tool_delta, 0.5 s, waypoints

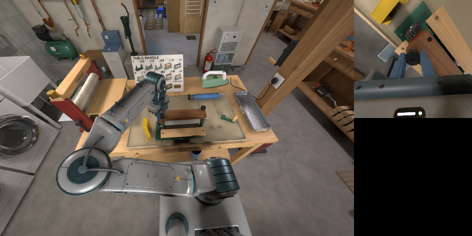R -89 523 396, 0 100 0, 55 0 84, 27. Base. Camera 741, 0 81 59, 100 0 0

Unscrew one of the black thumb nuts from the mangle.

R500500499500501370473 B500500500
